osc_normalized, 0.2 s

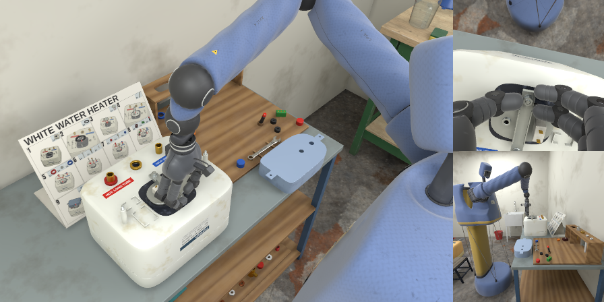R 557 84 240, 0 0 -100, -20 98 0, 13, tips 0 -19 158, 15 17 160, -15 17 160. Base. Camera -12 527 1113, 50 -52 -70, -67 -74 7

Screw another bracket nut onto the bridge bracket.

[0.009, -0.013, 0.000, -0.004, -0.011, 0.575, 0.83, 0.000, 0.000, 0.000, 0.000, 0.000, 0.000, 0.000, 0.000, 0.000, 0.000, 0.000, 0.000]
